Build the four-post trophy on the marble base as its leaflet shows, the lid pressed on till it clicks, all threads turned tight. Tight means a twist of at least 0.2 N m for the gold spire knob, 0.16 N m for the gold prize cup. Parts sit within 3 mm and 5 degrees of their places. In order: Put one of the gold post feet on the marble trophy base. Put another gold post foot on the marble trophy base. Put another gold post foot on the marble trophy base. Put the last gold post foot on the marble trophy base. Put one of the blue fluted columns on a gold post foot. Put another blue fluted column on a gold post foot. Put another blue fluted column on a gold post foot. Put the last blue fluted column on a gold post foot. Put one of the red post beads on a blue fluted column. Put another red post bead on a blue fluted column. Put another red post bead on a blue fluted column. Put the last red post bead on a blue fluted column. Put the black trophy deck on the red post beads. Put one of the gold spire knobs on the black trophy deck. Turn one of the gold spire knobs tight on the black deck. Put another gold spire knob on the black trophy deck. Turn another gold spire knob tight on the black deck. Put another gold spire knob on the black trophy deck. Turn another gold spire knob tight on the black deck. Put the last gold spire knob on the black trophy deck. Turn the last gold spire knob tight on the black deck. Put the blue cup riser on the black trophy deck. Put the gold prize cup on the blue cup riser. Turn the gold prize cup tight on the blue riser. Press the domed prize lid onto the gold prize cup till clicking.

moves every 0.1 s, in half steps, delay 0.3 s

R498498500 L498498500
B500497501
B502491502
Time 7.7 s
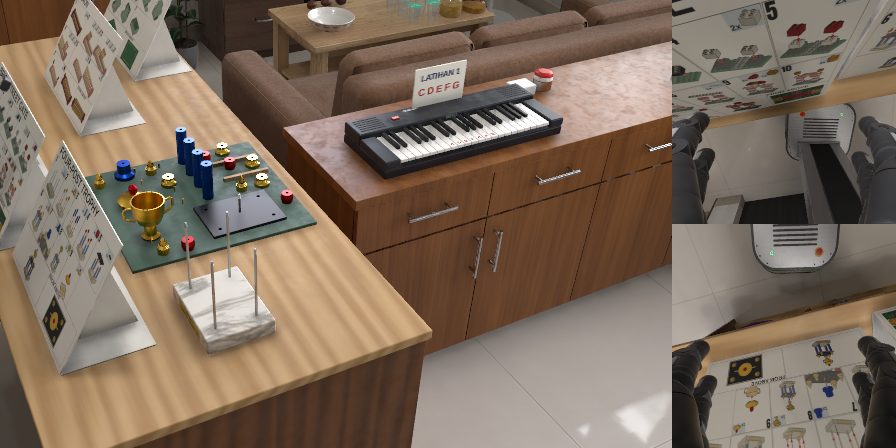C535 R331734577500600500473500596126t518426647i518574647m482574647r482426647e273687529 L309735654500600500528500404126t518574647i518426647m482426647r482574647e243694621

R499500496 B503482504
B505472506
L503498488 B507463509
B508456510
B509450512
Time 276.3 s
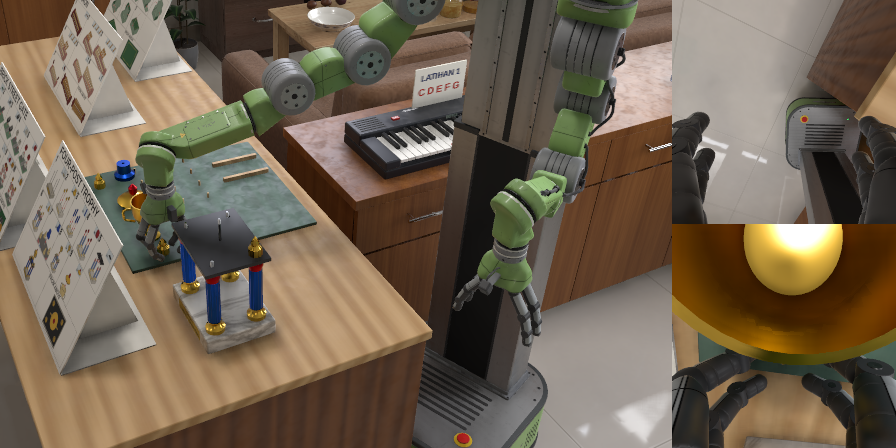C535 R413789628500600500578500562033t518475646i518524647m482524646r482475646e480696652 L583758545500600500422500562126t518574647i518426647m482426647r482574647e619719610

Rt500506500i500491500m500494500r500505500
Rt500506500i500490500r500505500
Rt500506500i500495500m500494500r500505500
Rt500501500i500501500m500494500r500505500
Rt500502500i500498500m500498500r500503500
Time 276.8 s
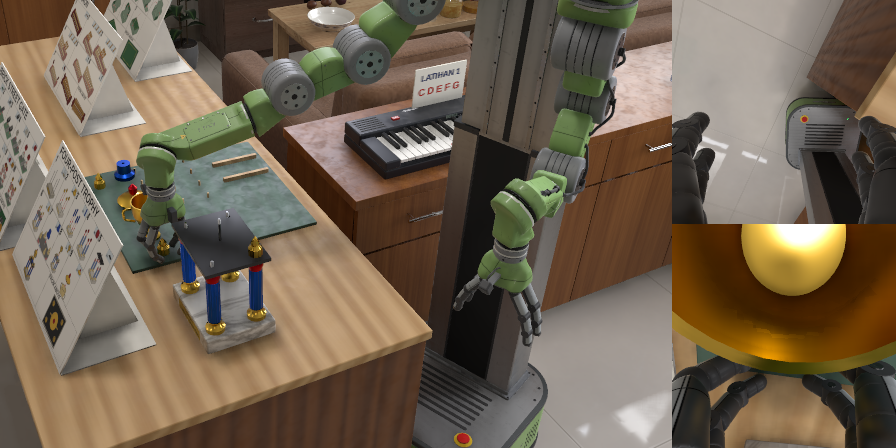C535 R413789628500600500578500562027t518478647i518521647m482522647r482477647e480696652 L584758545500600500422500562126t518574647i518426647m482426647r482574647e619719610

Rt500507497i500490497m500493497r500507497
Rt500512495i500482493m500487494r500513494
Rt500515494i500478491m500482492r500517492
Rm500487494
Rt500515494i500478491m500493497r500507497
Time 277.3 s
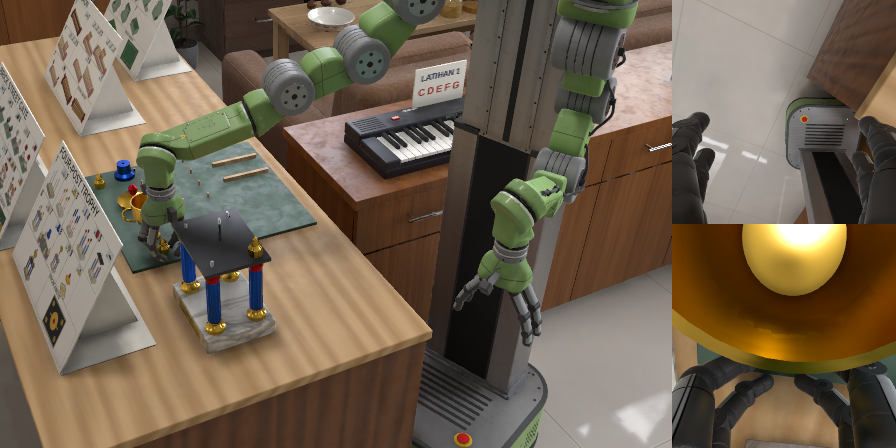C535 R413789628500600500578500562022t518481647i518519647m482515645r482485645e480696652 L583758545500600500422500562126t518574647i518426647m482426647r482574647e619719610

hold
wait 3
R504496499
hold
hold
hold
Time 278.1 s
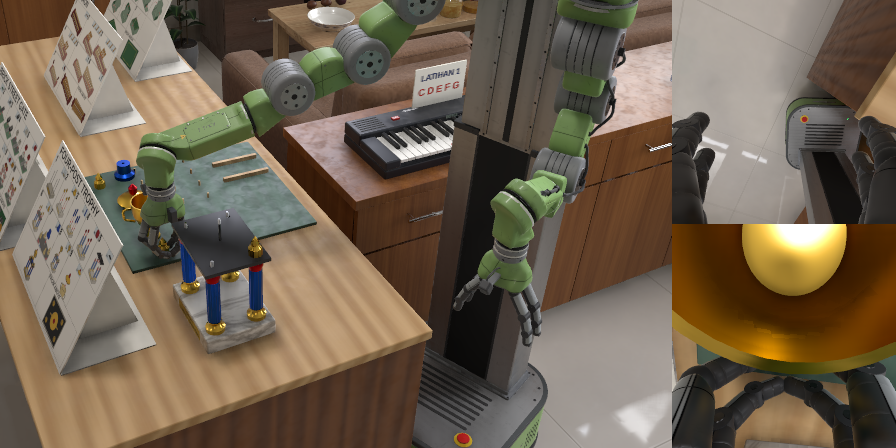C535 R413789628500600500578500562021t518482646i518518646m482505642r482493641e480696652 L583758545500600500422500562126t518574647i518426647m482426647r482574647e619719610

Rt500507498i500489497m500497499r500503499
Rt500499500i500499500m500499500r500501500
Ri500501500m500501500r500499500
Rt500499500i500501500m500502500r500498500
Rt500499500i500502500m500502500r500498500
Rt500498500i500502500m500503500r500497500
Rt500491499i500508499m500514502r500487502
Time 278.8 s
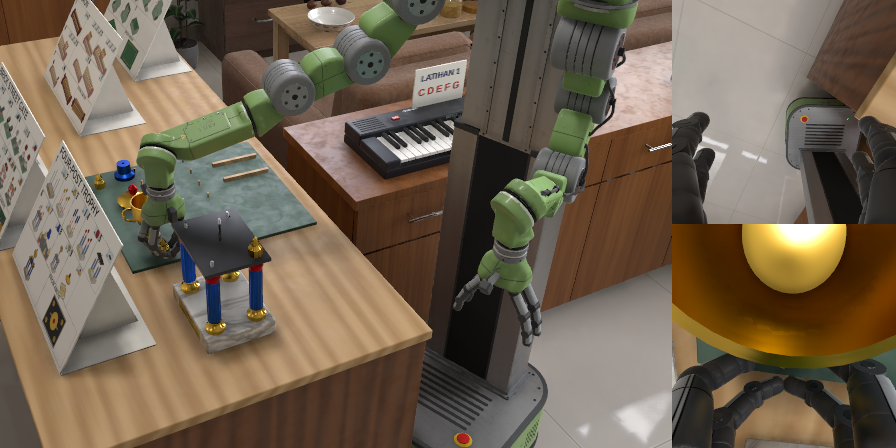C535 R413789628500600500578500562025t518480647i518520647m482507642r482492642e480696652 L583758545500600500422500562126t518574647i518426647m482426647r482574647e619719610

Rt500493499m500516503r500485503
Rt500495500i500505500m500515504r500486504
Rm500510502r500491502
Rm500506501r500495501
Rr500497501
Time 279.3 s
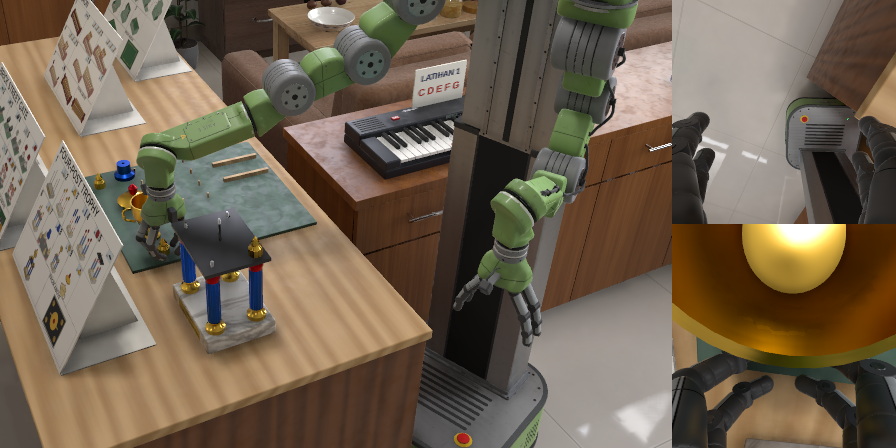C535 R413788628500600500578500562040t518472646i518527646m482522645r482478645e480696652 L583758545500600500422500562126t518574647i518426647m482426647r482574647e619719610

hold
hold
R504486501
R504468501
R504456501
R504450501
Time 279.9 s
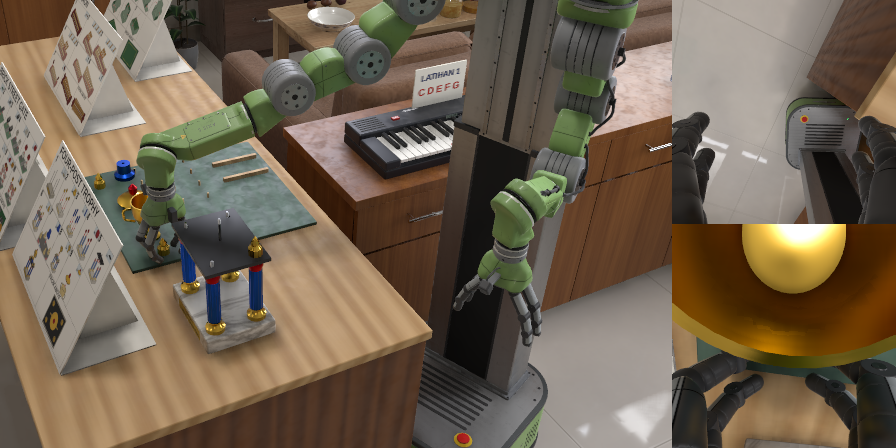C535 R413788628500600500578500562040t518472647i518528647m482528646r482472647e481696652 L583758545500600500422500562126t518574647i518426647m482426647r482574647e619719610

R504450501
R502456500
R502468500
R502484500
hold
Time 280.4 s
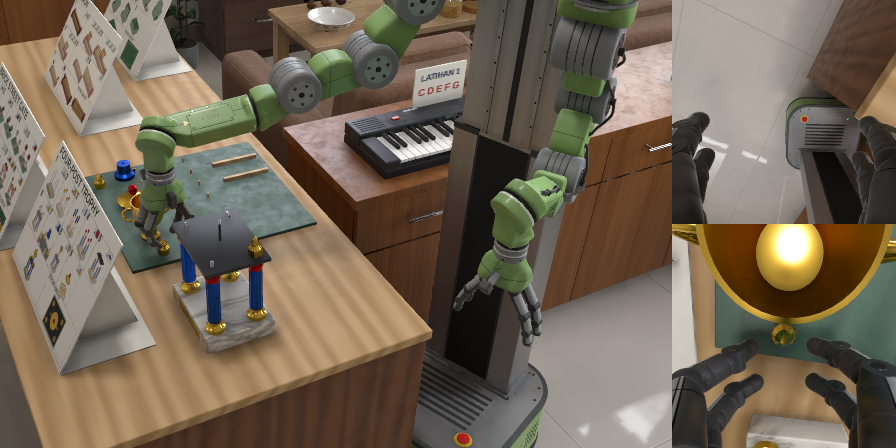C535 R413776628499600500578501562040t518472647i518528647m482528646r482472647e484695654 L584758545500600500422500562126t518574647i518426647m482426647r482574647e619719610

hold
R502522500
R504544501t500502500i500498500m500498501r500502500
R504552499t500504499i500494499m500496500r500505499
R502550499t500502500i500499500m500499500r500502500
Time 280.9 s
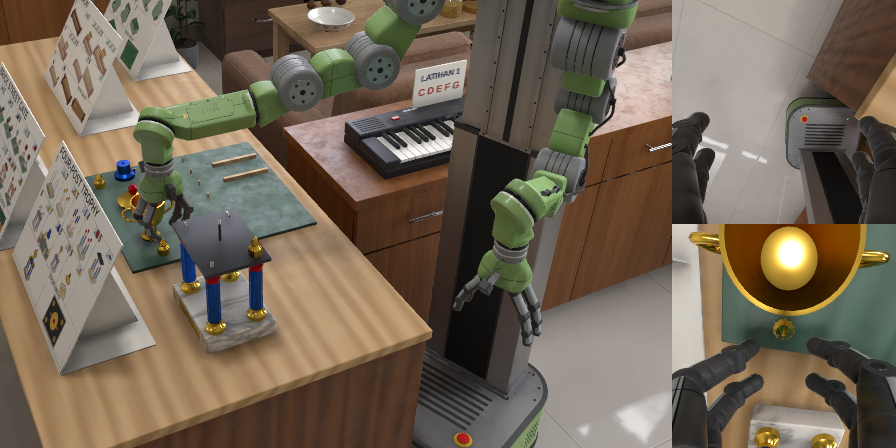C535 R413774628500600500578500562040t518472647i518528647m482528646r482472647e484694653 L583758545500600500422500562126t518574647i518426647m482426647r482574647e619719610

R502540500
R502526500m500501500
R502512500r500499500
hold
hold
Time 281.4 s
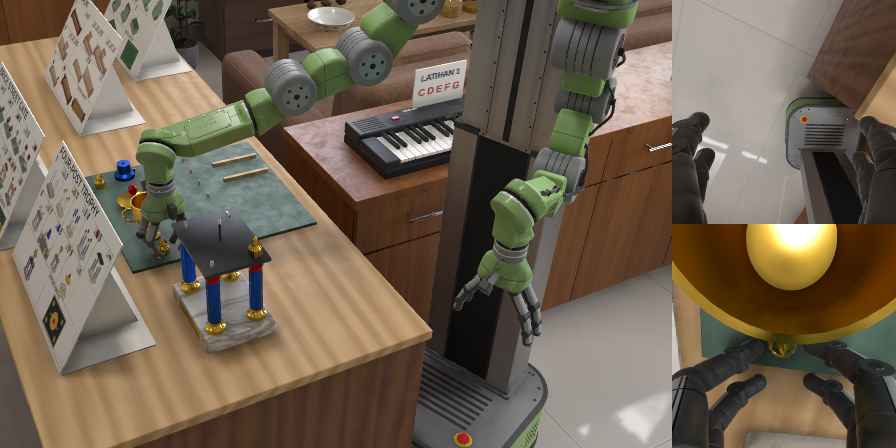C535 R413787628500600500578500562036t518474647i518525647m482526646r482475647e481696652 L583758545500600500422500562126t518574647i518426647m482426647r482574647e619719610

Rt500503500i500497500m500498500r500503500
Rt500508500i500492500m500492500r500509500
Rt500501500i500498500m500498500r500502500
Rt500506498i500491498m500491498r500509498
Rt500504500i500496500m500497500r500503500
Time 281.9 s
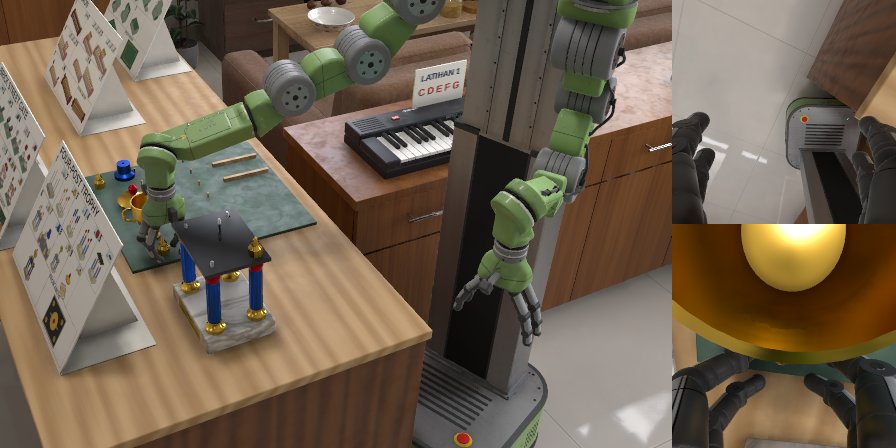C535 R413788628500600500578500562033t518476647i518525647m482525646r482475647e481697652 L584758545500600500422500562126t518574647i518426647m482426647r482574647e619719610

Ri500496500m500496500r500504500
Rt500498500i500501500m500498501r500502501
Rt500502499i500495499m500498500r500503500
Rt500508497i500488496m500491497r500510496
Rt500514496i500481493m500485494r500516493
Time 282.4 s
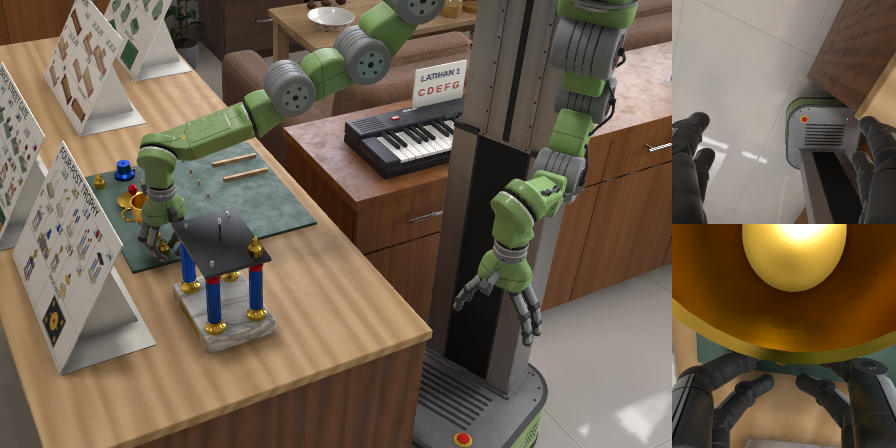C535 R413788628500600500578500562023t518481647i518520647m482518646r482483646e481697652 L584758545500600500422500562126t518574647i518426647m482426647r482574647e619719610

Rt500514495i500480492m500484493r500516493
Rt500515494i500479491
hold
Rt500514495m500492497
hold
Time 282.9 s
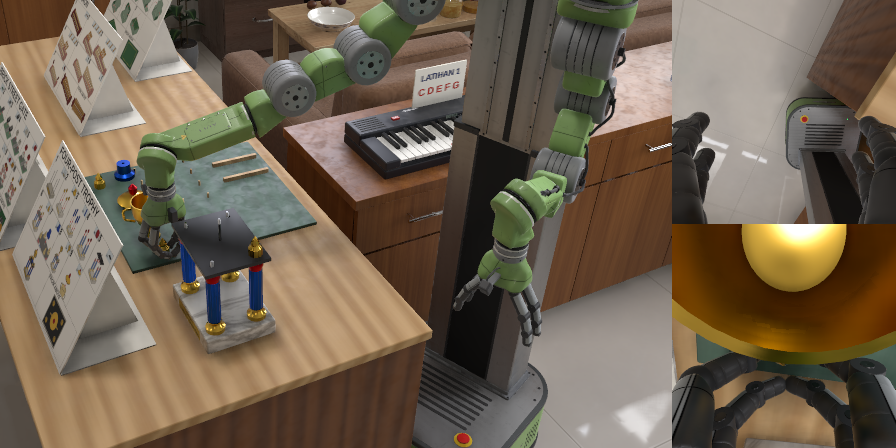C535 R413789628500600500578500562020t518482646i518518646m482507642r482495642e481697652 L583758545500600500422500562126t518574647i518426647m482426647r482574647e619719610

hold
R504476501
R504452501500498500500
R514434495500484500500
R525422489500470500500
R539414480500460500500
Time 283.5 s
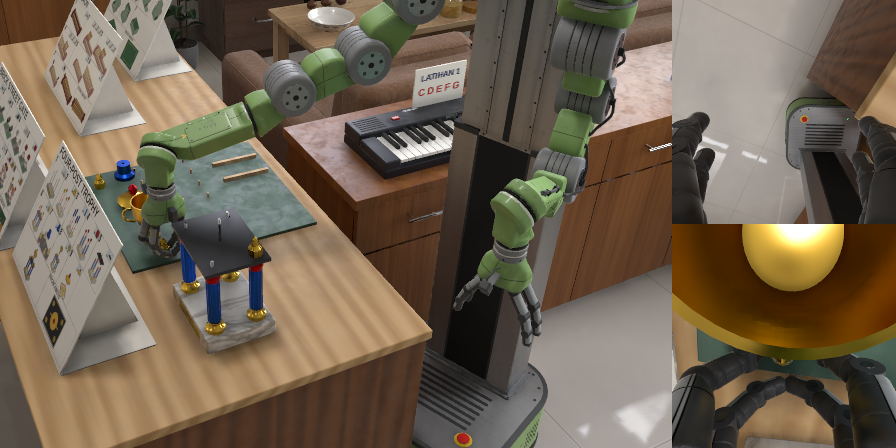C535 R413785628500600500578500563020t518482646i518518646m482507643r482495642e483697653 L583758545500600500422500562126t518574647i518426647m482426647r482574647e619719610

R547408474500452498500
R552408471500446498500
R554408470500444500500
R558410470500440500500
R562414471500434498500
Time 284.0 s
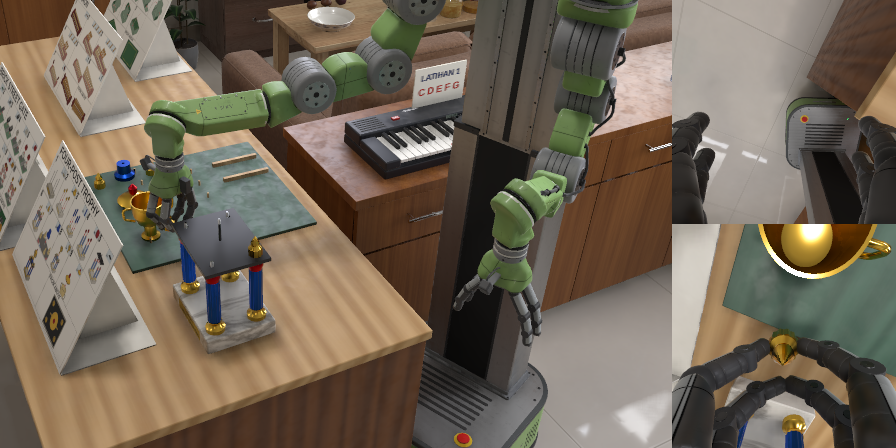C535 R421763623499600499553501585020t519482646i518518646m482507643r482495642e495693654 L584758545500600500422500562126t518574647i518426647m482426647r482574647e619719610

R564422472502428499500
R566430474502424500500e537482498 Le500498498
R567442477500422500500e535502500 Le500496500
R565456478500422500500
R564474480502424500500
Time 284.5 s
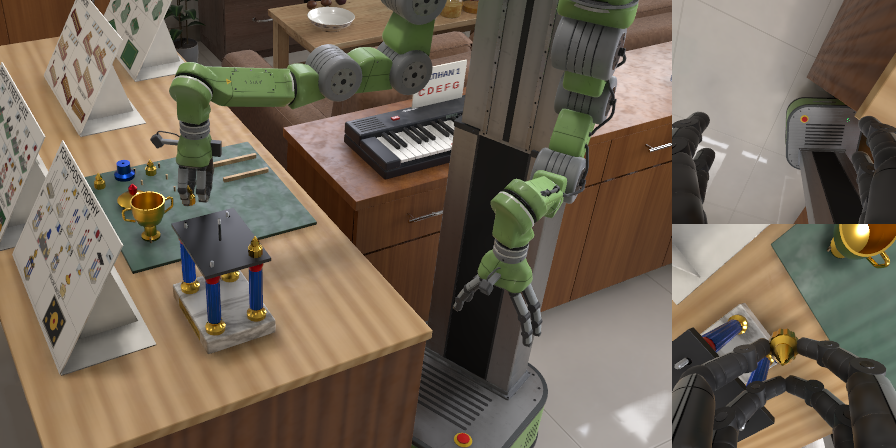C535 R437740615497600498494501600020t519482646i518518646m482507643r482495642e507686654 L584758545500600500422500562126t518574647i518426647m482426647r482574647e619719610

R559490483502428500500
R544512488502444499500
R529530492502464499500
R513524497500484500500
R504508499
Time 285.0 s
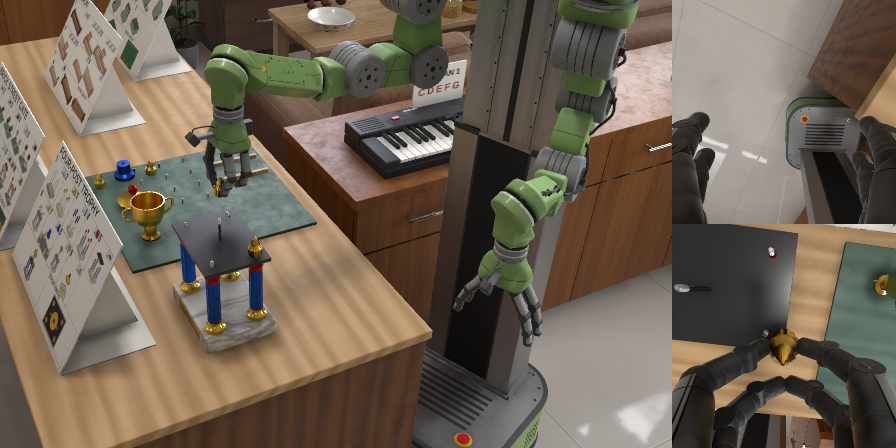C535 R454732610497600497431500573020t519482646i518518646m482507643r482495642e517687656 L584758545500600500422500562126t518574647i518426647m482426647r482574647e619718610

hold
R501498502500500498500
hold
hold
hold
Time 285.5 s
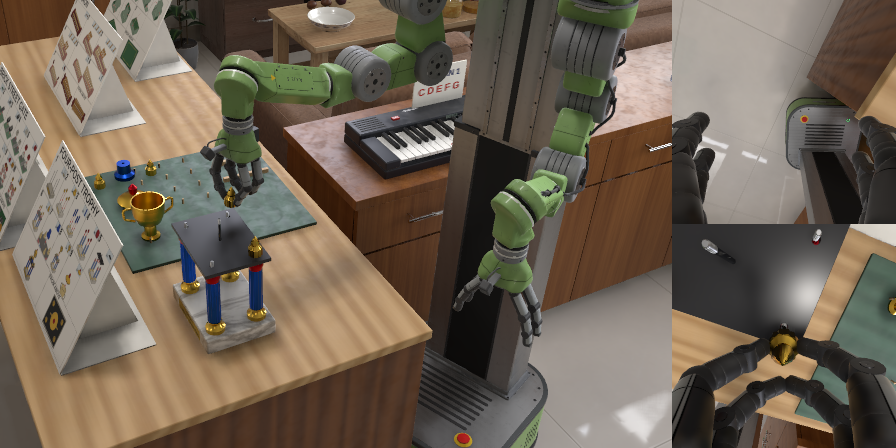C535 R456736609497600497424500565020t519482646i518518646m482507643r482495642e518688656 L584758545500600500422500562126t518574647i518426647m482426647r482574647e619718610

hold
hold
R501500502
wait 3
R499500498
R495500495
R495500495e492508492
R495500495e490512491 Le499500498
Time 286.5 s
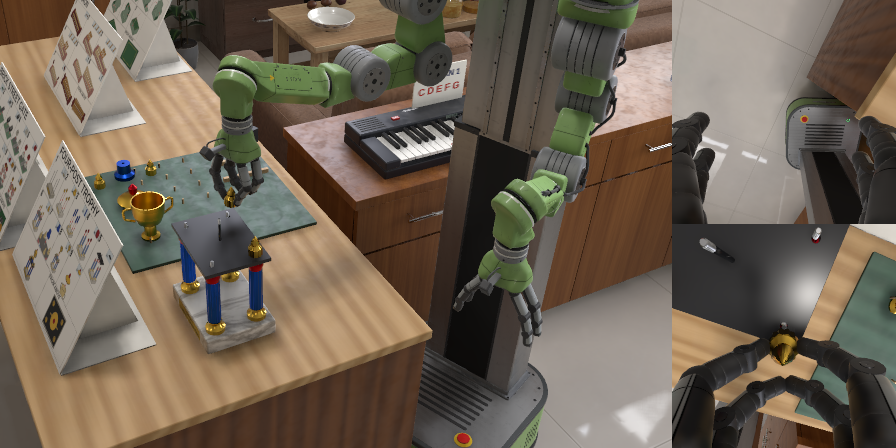C535 R456736609498600497424500565020t519482646i518518646m482507643r482495642e518688656 L584758545500600500422500562126t518574647i518426647m482426647r482574647e619718610

R494498492e490506491
R495500495e492506492 Le500498500
R499504498
R502506500
R501506502
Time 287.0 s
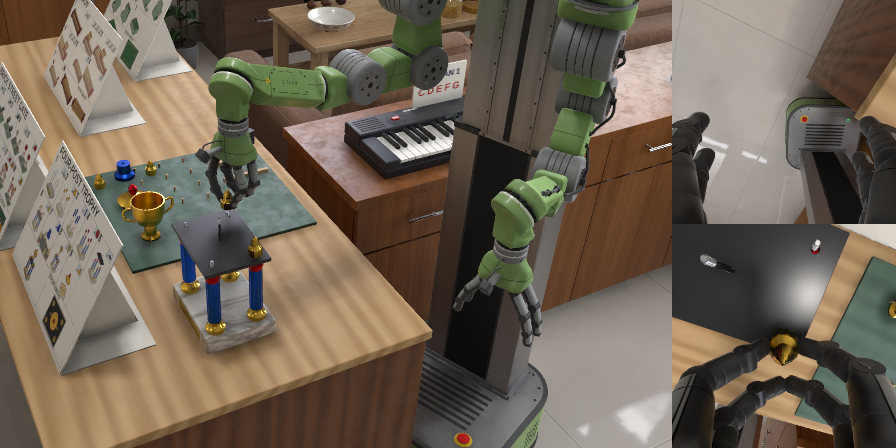C535 R454736607498600497424500565020t519482646i518518646m482507643r482495642e515690654 L584758545500600500422500562126t518574647i518426647m482426647r482574647e619718610

R501508502
R501508502
R502510500
R502510500t500515494i500480492
R502508500
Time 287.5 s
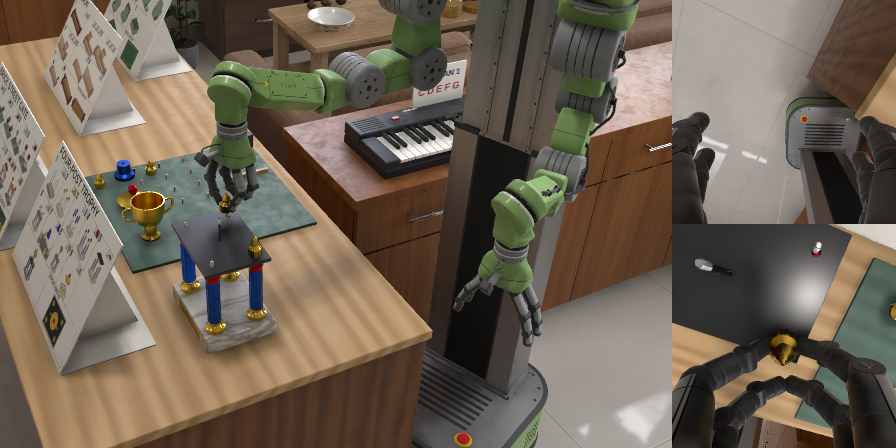C535 R454739607498600497424500565020t519482646i518518646m482507643r482495642e516692654 L584758545500600500422500562126t518574647i518426647m482426647r482574647e619718610

R501508502
R501506502
hold
R500500500
hold
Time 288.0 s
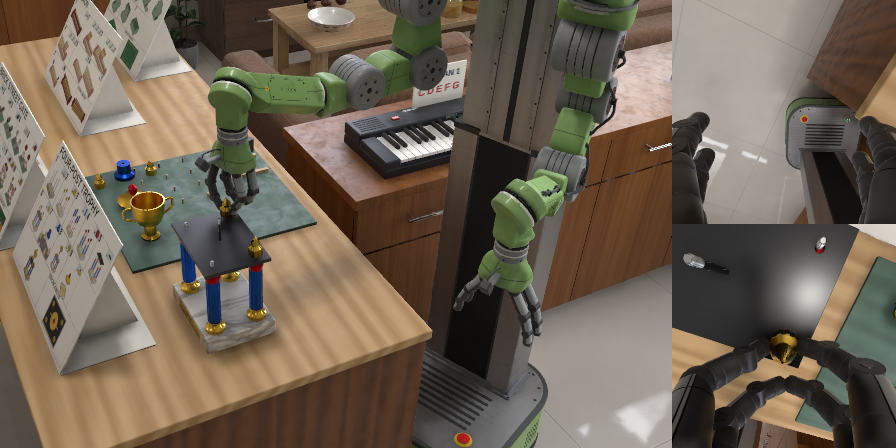C535 R454741607498600497424500565020t518482646i518518646m482507643r482495642e516693654 L584758545500600500422500562126t518574647i518426647m482426647r482574647e619718610

hold
R505500495500548500500
R509498488500596500500
R510498484500612500500
R506500483500614500500
R502500482500616500500
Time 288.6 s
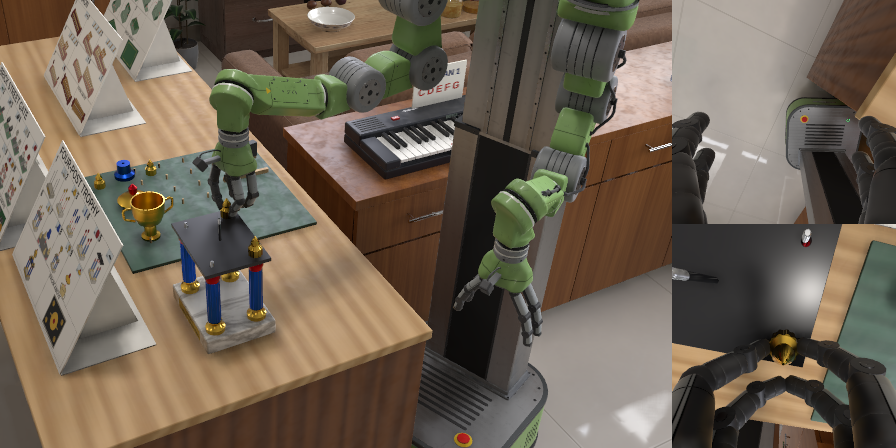C535 R455742606497600498451500587020t518482646i518518646m482507643r482495642e516695653 L584758545500600500422500562126t518574647i518426647m482426647r482574647e619718610

R498498483500616500500
R493498484500614500500
R491500486500614500500
R488498489500614500500
R486498491500614500500
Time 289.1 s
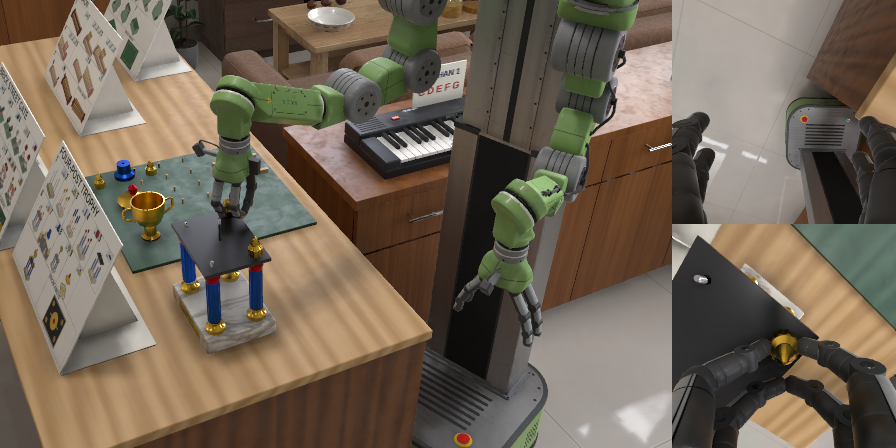C535 R455742601497600502554500584020t518483646i518519646m482507643r482495642e513699648 L584758545500600500422500562126t518574647i518426647m482426647r482574647e619718610

R485498494500614500500e482494488
R484498498500614502500e485486492
R483498502500614502500e485492494
R484498507500614500500e484498498
R486498509500614500500e487498501
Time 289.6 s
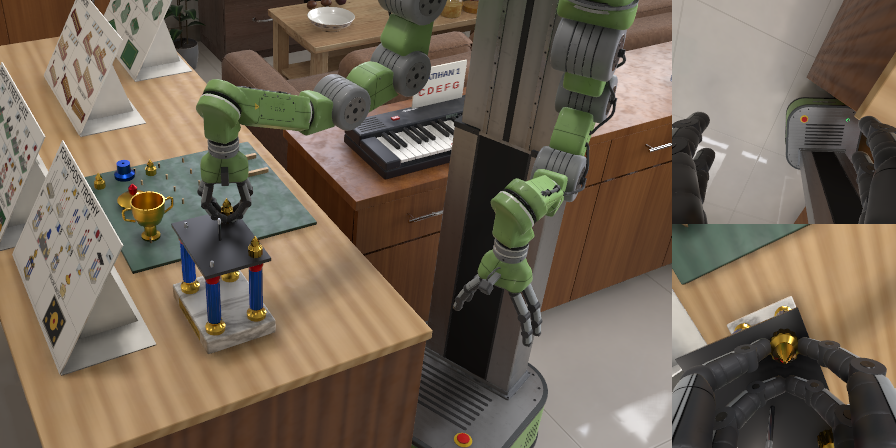C535 R451742599500600504600500491020t519483646i518519646m482507643r482495642e507699645 L583758545500600500422500562126t518574647i518426647m482426647r482574647e619718610

R489498512500614500500e492498506
R492498515500612502500e498500510
R494498517500612502500e499504512
R498498518500614500500e503506513
R502498517498616500500e507506514
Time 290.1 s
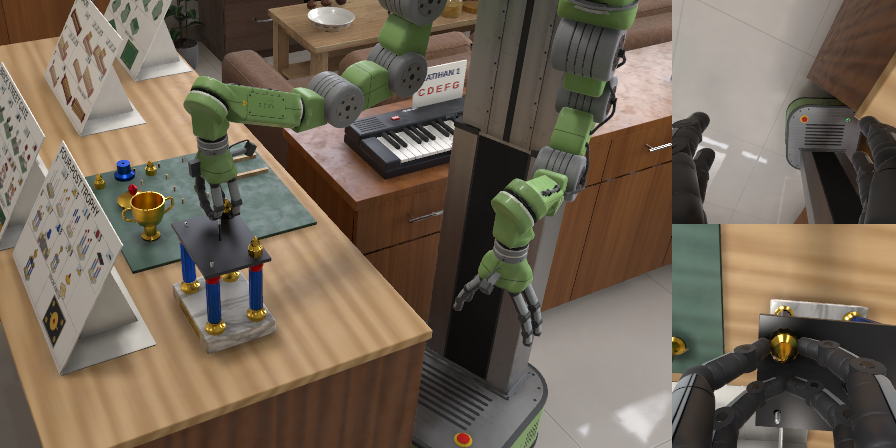C535 R447742602503600502539500408020t519482646i518518646m482507643r482495642e505699646 L584758546500600500422500562126t518574647i518426647m482426647r482574647e619718610

R506498518498614500500e513506515
R509498516500614500500e515506514
R513498513500614500500e516510512
R516498512500614500500e518512512
R517498508500614500500
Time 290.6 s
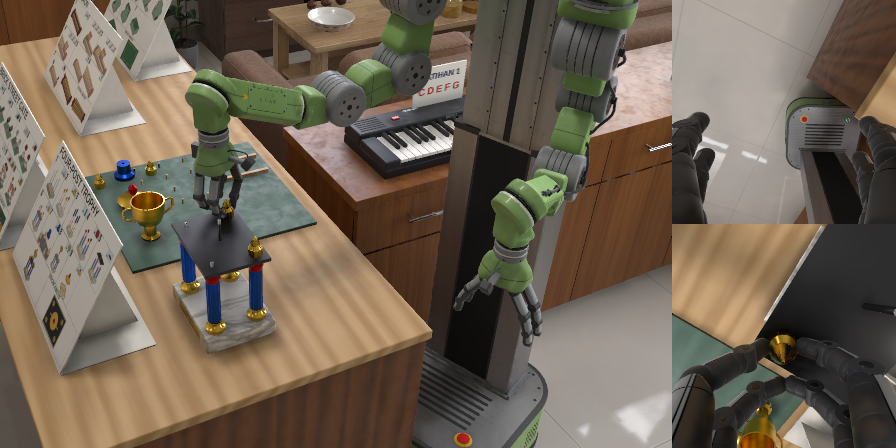C535 R448742606503600498436500423020t519481647i518517646m482507643r482495642e507700650 L584758545500600500422500562126t518574647i518426647m482426647r482574647e619718610

R519498505500614500500
R518498500500614500500
R517498496500608500500
R511498496500566500500
R504498499500522500500
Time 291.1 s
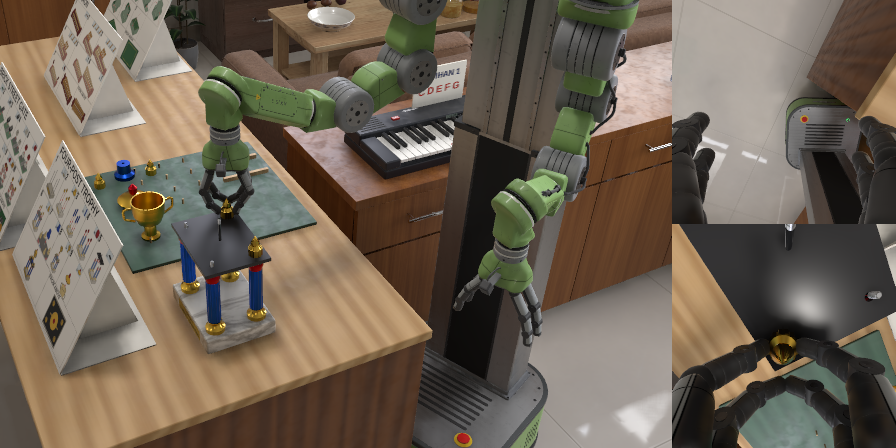C535 R452742608499600497402500520020t518481646i518517646m482507643r482495642e511706652 L584758545500600500422500562126t518574647i518426647m482426647r482574647e619718610

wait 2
Rt500508497i500490497m500496498r500504498
Rt500499500i500499500m500499500r500501500
Ri500501500m500501500r500499500
Rt500499500i500501500m500502500r500498500
R502498500500500500500t500498500i500502500m500502500r500498500
Rt500498500i500502500m500503500r500497500
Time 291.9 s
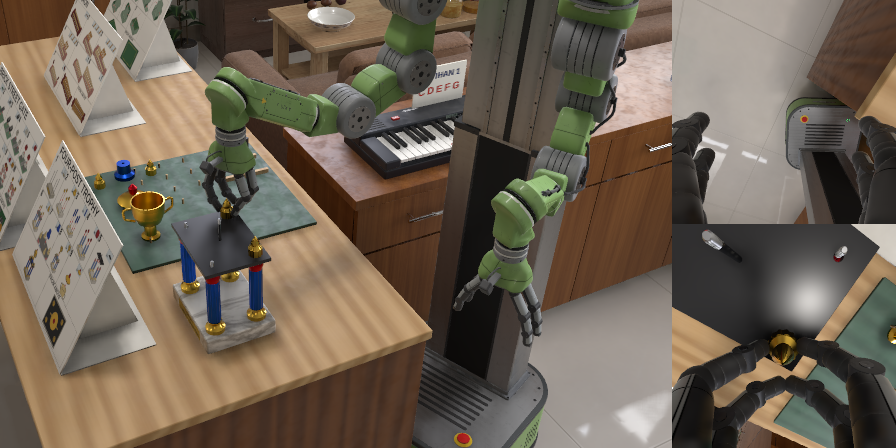C535 R453742607498600497412500548024t518479647i518520647m482508643r482493642e512708652 L584758545500600500422500562126t518574647i518426647m482426647r482574647e619718610

Rt500495500i500505500m500510502r500489502
Rt500497500i500503500m500512503r500487503
Rt500499500m500511503r500488503
Rm500507502r500492503
R497500503500474500500m500504501
R490500506500426500500r500497501
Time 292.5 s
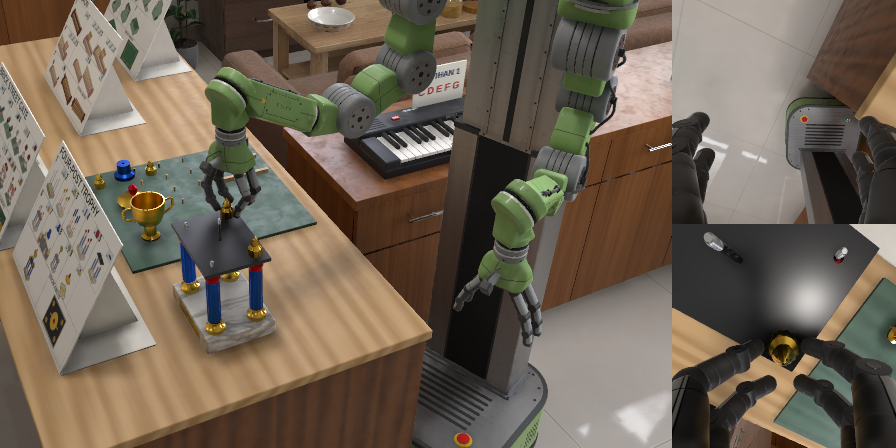C535 R453742607498600497412500548032t518475647i518523647m482520646r482481645e512708651 L584758545500600500422500562126t518574647i518426647m482426647r482574647e619718610

R485498505500394500500
R483498502500386500500
R484498496500384500500e487464495 Le499502498
R485498492498384500500
R486496489498384501500
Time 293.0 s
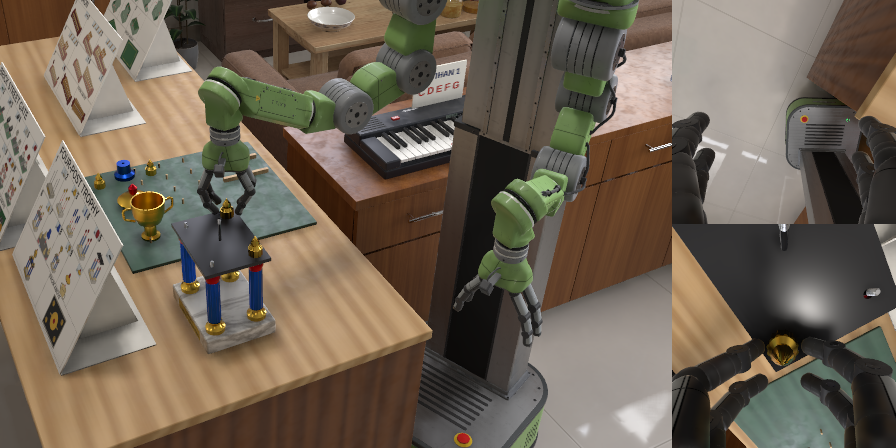C535 R450742608501600497402500481032t518476647i518523647m482523647r482476647e509704651 L584758545500600500422500562126t518574647i518426647m482426647r482574647e619718610

R491498488500384502500
R495498486500384500500
R498498483500386500500
R502498482500386502500
R506496483500384502500
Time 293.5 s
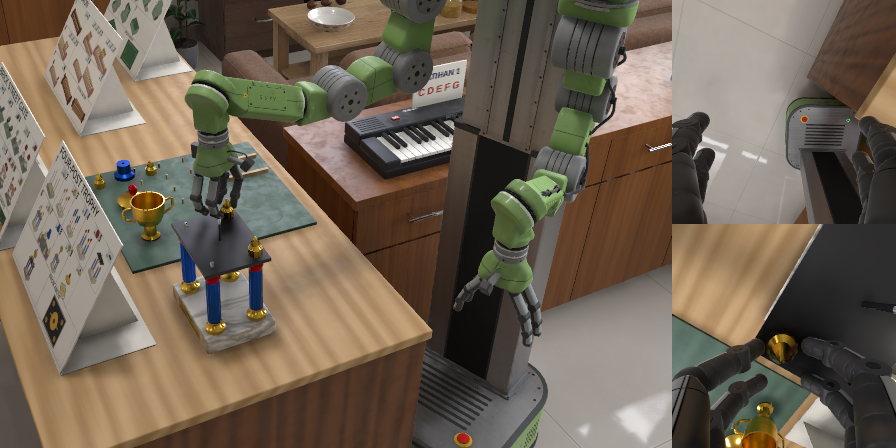C535 R447742604504600499474500403032t518476647i518523647m482523647r482476647e506695648 L584758545500600500422500562126t518574647i518426647m482426647r482574647e619718610

R509498486500384500500
R513498487500384500500
R517498490500384500500
R518498494500384500500
R519498498500384500500
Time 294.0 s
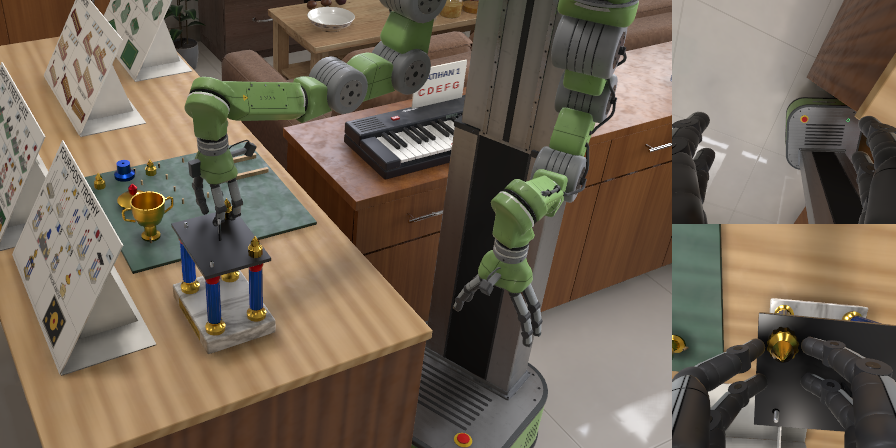C535 R448742600502600503574500433032t518476647i518523647m482523647r482476647e507690646 L584758545500600500422500562126t518574647i518426647m482426647r482574647e619718610

R520498501500384500500
R519498505500384500500e518500510
R519500508500384500500e518512512
R516500512500386500500e515518514
R513498515500386500500e513520513
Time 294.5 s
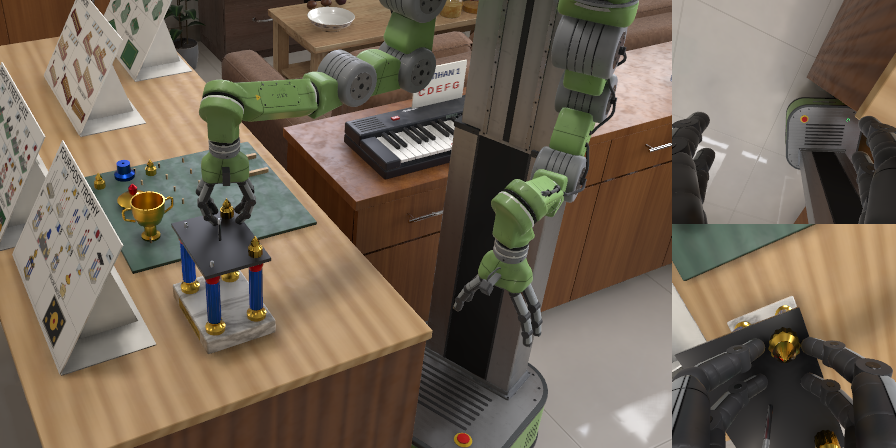C535 R453742599499600503593500537032t518476647i518523647m482523647r482476647e512687647 L584758545500600500422500562126t518574647i518426647m482426647r482574647e619718610

R510498519500384500500e511520515 Le499500498
R506500520500384500500e509514514
R502498519500384500500e506512512 Le500498500
R500498518500384500500e500512510 Le500496500
R495500519500384500500t500502499i500497499m500499499r500502499e498502508
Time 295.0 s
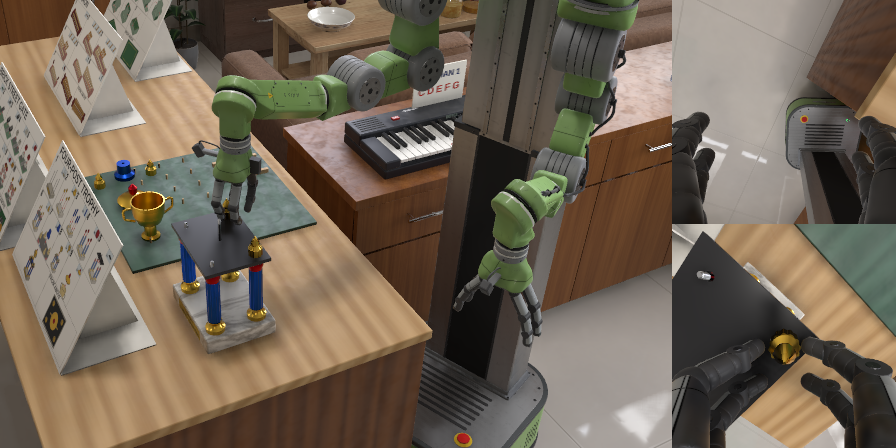C535 R455742603496600500509500600032t518476647i518523647m482523647r482476647e516692652 L584758545500600500422500562126t518574647i518426647m482426647r482574647e619719610

R490500516500384500500t500506499i500492498m500493499r500508498e493496504
R491498512502410500500t500502500i500497500m500498500r500502500e491494502
R497498505500456500500t500504501m500497501r500504501e496496499
Rt500499500i500502500m500497501r500503501
Rt500501500i500499500m500499500r500501500
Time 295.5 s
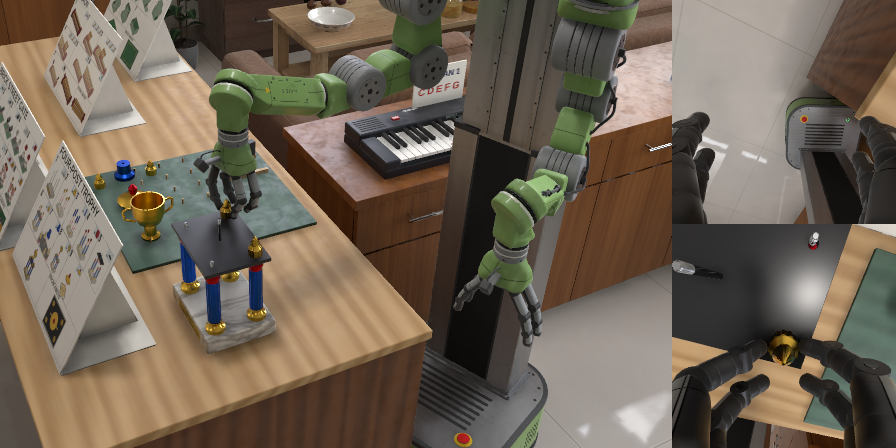C535 R454742607498600497420500559025t518479646i518520646m482520646r482481646e516693654 L584758545500600500422500562126t518574647i518426647m482426647r482574647e619718610

Rt500506498i500491497m500493497r500507497
Rt500513496i500482494m500485494r500515494
Rt500515494i500478491m500482492r500518492
Ri500479492m500486495r500513495
R504498499500526500500t500515495i500479492r500508497
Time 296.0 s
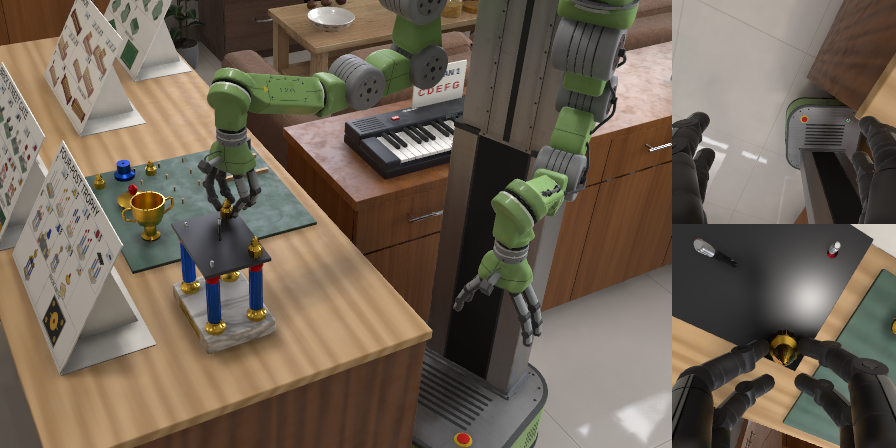C535 R454742607498600497417500555022t518481646i518519646m482513644r482487644e516693654 L584758545500600500422500562126t518574647i518426647m482426647r482574647e619718610

R510498494500574500500t500514495
R511498488500606500500
R510498484500616500500
R506498483500616500500
R502498482500616500500
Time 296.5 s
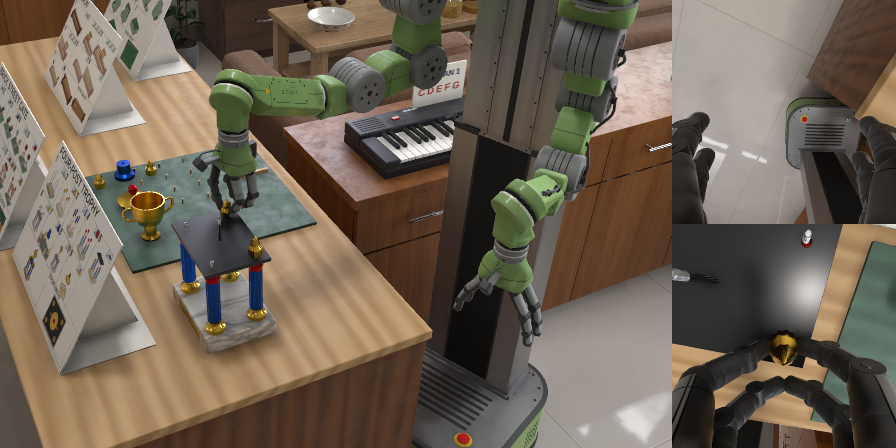C535 R455742605497600498451500587021t518482646i518518646m482506642r482494642e516695653 L584758545500600500422500562126t518574647i518426647m482426647r482574647e619718610

R500498484500616500500
R495498485500616500500i500479492m500494497r500506497
R491498486500616500500
R489498487500616500500
R486498491500616500500t500512496i500480493r500505498e479500483
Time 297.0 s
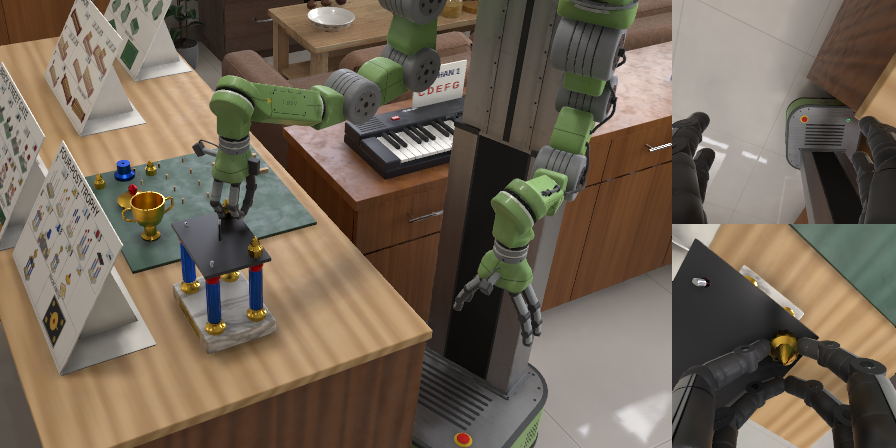C535 R455742601497600502556500583021t518482646i518519646m482506642r482494642e513699648 L584758545500600500422500562126t518574647i518426647m482426647r482574647e619718610

R485498494500616500500m500495498e482492488
R484498498500616500500e483492492
R483498502500616502500t500511496i500481493m500496498r500504498e485496494
R484498507500616502500t500510496i500483494m500497499r500503499e486496499
R486500509500616500500t500509496i500484494m500499499r500501499e489496504
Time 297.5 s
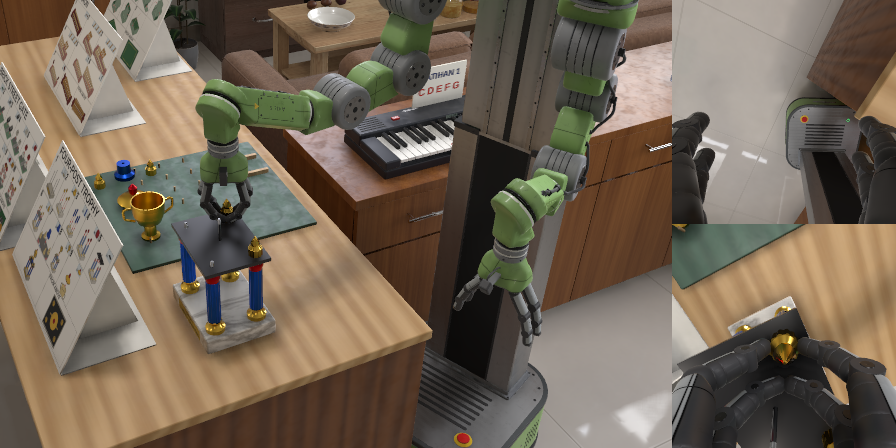C535 R450742599501600504599500486021t518482647i518519647m482506642r482494642e507699645 L584758546500600500422500562126t518574647i518426647m482426647r482574647e619718610

R487500511500616500500i500485495m500499500r500501500e490498506
R490498516500616500500i500486495e496502509
R494498519500616502500t500514495i500482493m500494498r500506498e501506513
R497498520500616502500t500516494i500481492m500492496r500508496e507506516
R502498519500616500500e509506516
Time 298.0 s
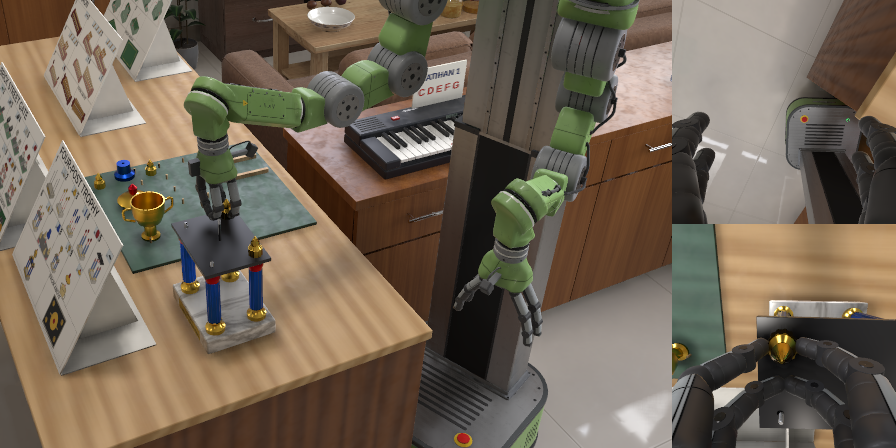C535 R447742602504600502532500405021t519480647i518517646m482507643r482493643e504699646 L584758545500600500422500562126t518574647i518426647m482426647r482574647e619718610

R506500520498616500500t500515494e511508515
R510498517500616500500m500494497r500506497e517510516
R513498513500616500500e517510514
R516500512500616500500e520512513
R519498508500618500500
